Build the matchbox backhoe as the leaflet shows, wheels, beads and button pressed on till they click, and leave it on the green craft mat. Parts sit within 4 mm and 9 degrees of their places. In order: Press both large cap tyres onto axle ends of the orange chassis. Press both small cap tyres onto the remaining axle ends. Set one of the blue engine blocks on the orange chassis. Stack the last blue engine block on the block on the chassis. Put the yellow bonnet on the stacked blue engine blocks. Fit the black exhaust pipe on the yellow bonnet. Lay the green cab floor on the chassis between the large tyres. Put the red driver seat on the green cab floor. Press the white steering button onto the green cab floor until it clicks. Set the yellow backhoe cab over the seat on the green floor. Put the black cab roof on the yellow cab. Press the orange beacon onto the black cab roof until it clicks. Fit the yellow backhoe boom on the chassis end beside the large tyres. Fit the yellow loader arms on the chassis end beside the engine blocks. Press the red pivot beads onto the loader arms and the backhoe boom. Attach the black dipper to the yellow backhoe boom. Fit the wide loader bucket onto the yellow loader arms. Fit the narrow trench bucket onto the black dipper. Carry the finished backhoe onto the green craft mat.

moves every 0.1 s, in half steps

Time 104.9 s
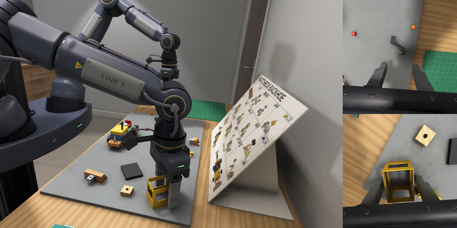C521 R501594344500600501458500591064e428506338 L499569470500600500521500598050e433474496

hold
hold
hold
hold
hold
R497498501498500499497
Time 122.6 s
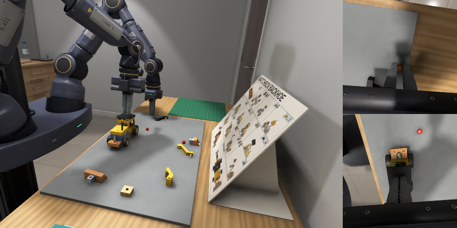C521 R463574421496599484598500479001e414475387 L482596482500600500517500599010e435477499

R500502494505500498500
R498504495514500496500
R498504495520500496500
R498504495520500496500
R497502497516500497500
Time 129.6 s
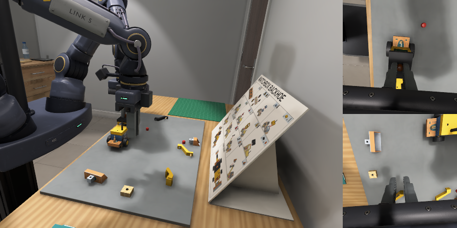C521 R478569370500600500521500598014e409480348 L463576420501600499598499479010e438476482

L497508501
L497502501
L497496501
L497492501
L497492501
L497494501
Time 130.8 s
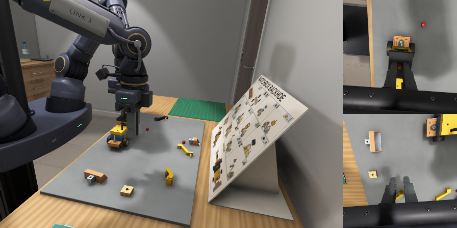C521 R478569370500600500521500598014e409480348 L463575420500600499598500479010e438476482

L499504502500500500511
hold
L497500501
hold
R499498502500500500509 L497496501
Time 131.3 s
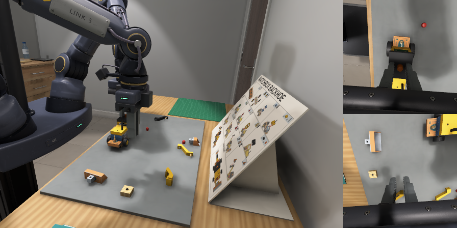C521 R478569370500600500521500598014e409480348 L463576420500600499598500479021e438476482

R508502507500506500500 L497486501
R517510517500514500500 L499476502
R536520531500528500500 L501468503500496500500
R556528547501542498500 L500464506500488500500
R572536561501554498500 L503476516500472500500
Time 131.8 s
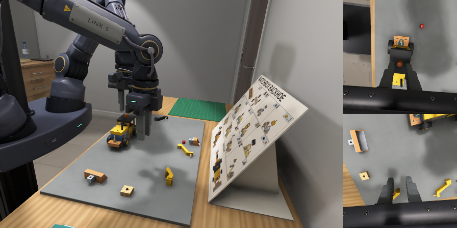C521 R486573376500600500540500592023e418484352 L463570420500600499599500483021e435474484

R584542569500562500500 L506490525500454500500
R588544571500564500500 L509500535500434500500
R586544570500564500500 L511500542500418500500
R575538564499558497500 L511500546500414500500
R564532554499548497500 L511500546500412500500
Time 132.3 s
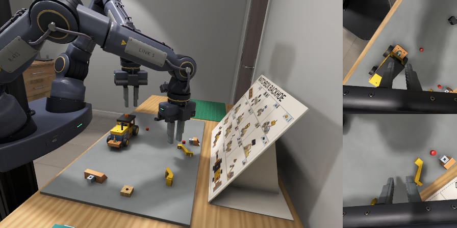C521 R509585394499600500584501555023e438500371 L466569430500600499590500544021e429471487

R546522537501534498500 L511500546500410500500
R527514520501520498500 L510498544500414500500
R510504508501510498500 L510498537502422501500
L510500533502434501500
L507500523500454500500
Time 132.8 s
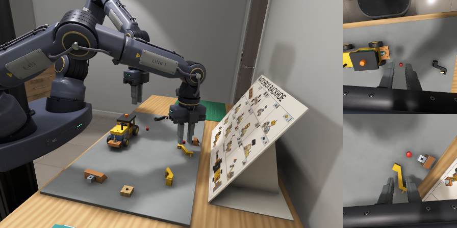C521 R516589400500600500592500538023e444508378 L469569440500600500539500592021e424469490

R498498499 L502498513500472500500
L500498506500486500500
hold
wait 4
L496498499
R499498497
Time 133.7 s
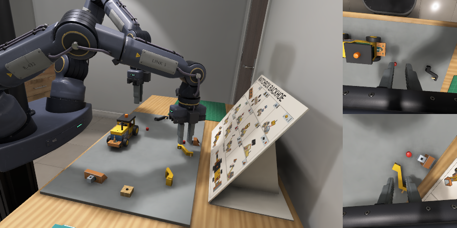C521 R516588400500600500592500539023e444508378 L470569443500600500521500598021e423468490

hold
hold
hold
R498502499
R496508499
R496516499
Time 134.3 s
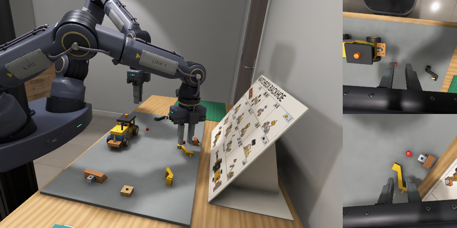C521 R516589400500600500592500539023e444508378 L470569443500600500521500598021e423468490

R496520499
R499524497500502500500
R499522497e506516494
R498516499
R498508499
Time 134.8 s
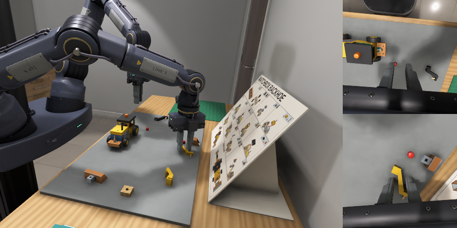C521 R516595399500600500593500538023e445511377 L470569443500600500521500598021e423468490

R497504501
hold
R498498499
R498498499500500500484
hold
hold
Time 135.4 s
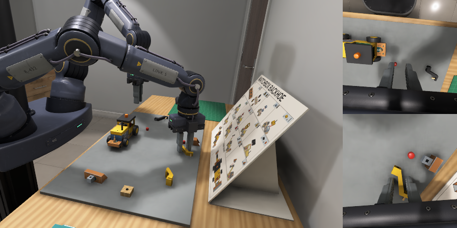C521 R516596400500600500593500538021e445511377 L470569443500600500521500598021e423468490

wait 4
R498498499500500500497
hold
hold
R498490499 L501498498497492501504
R498480499 L502494494494482504500
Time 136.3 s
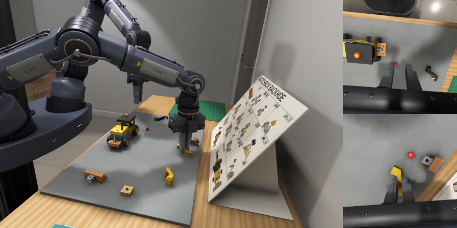C521 R516595399500600500593500538008e445511377 L470569443500600499518501598021e423468490

R496472501501496498500 L505490491488466511500
R493470502501488496500 L510488489481450517500
R486474504500474494500 L513486486481440523500
R479478505501458492500 L515484482480432527500
R471474505500440489500 L515482482482430532500
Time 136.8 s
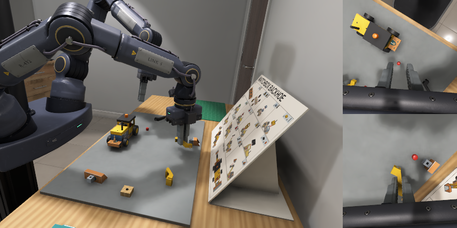C521 R513589400504600501583496555008e441504374 L474566439487597481470515594025e426470492

R466468507499428485500 L514482484483430536500
R463466508498422482500 L515482482486432542500
R461466508496420482500e461462455 L515482482489432545500
R461468508493422483500e462468457 L515484482492436546500
R461466510490420482500e461468461 L515484482493438551500
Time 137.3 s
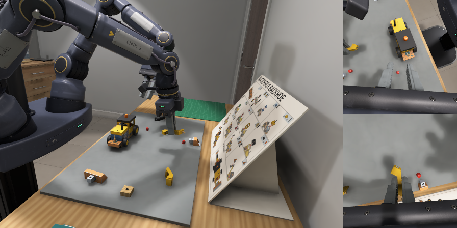C521 R504580402518598505525490596008e430492364 L478561435471585456416499554025e433474491

R461466510488420479500 L517482483494440555500
R463466508486422478500 L515482482497444556500
R463466508482422479500 L515484482500448561500
R463466510480424478500 L514484484500452561500
R461466510478422478500 L516482484502454566500
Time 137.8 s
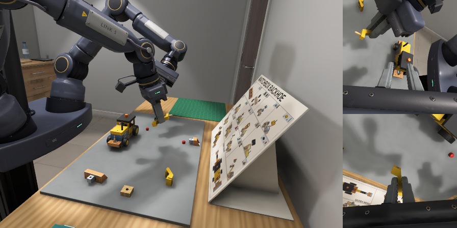C521 R495572405531595509459505591008e419483356 L483557430459566437411455512025e443480489

R461466510476424477500 L513482481504458567500
R463468508474428476500 L510488482506468557500
R463468508473430476500 L506490483503476546500
R466470507474436476500 L495500477502484530500
R472476507479448480500e470492483 L485510471500492517500
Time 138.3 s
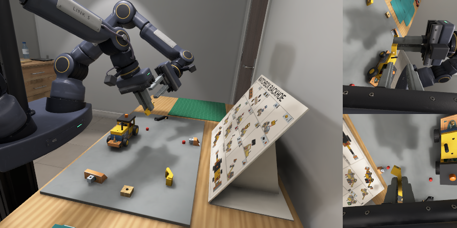C521 R484563408545588514414539534008e406477351 L485554425451544424448416485025e450487487

R482484504484464486500e483496488 L482510473500498506500
R489488502488478492500 L486508480
R493494502 L491504490
R496498501500498500500
hold
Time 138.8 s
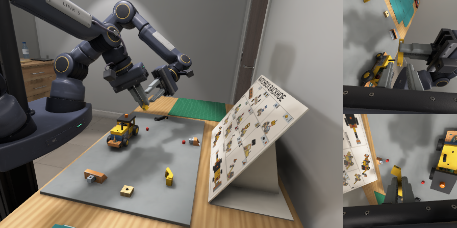C521 R482560408549586515413547514008e403476349 L483556420450542424451414484025e451487485

R498498499500500500500
hold
L497500497
L496502494
L491504488502500501500
L487508483
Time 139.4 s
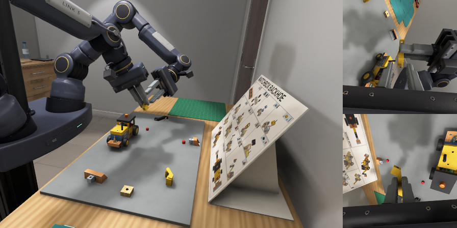C521 R482560408549586515413547514008e403476349 L482557419451542424451414484025e450487485

L484508480
L485508482500502500500
L489506488
L493504491
hold
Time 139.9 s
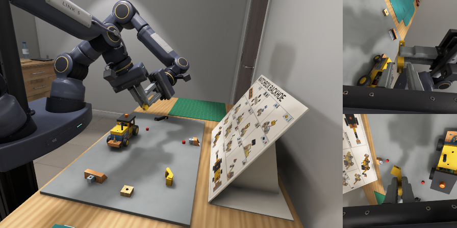C521 R482560408549586515413547514008e403476349 L479559415450542425451414484025e451487483

hold
L497498501500500500484
hold
hold
hold
hold
